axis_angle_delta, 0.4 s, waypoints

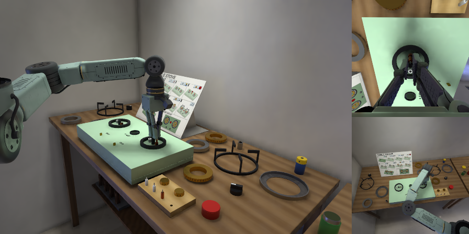R 722 -6 117, 1 0 -100, -98 21 -1, 8. Base. Camera 121 -551 445, 76 57 -31, 61 -79 3

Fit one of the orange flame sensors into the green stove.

position: 0.0 0.0 -0.8; gripper: 0.6
base: 0.0 0.0 0.0
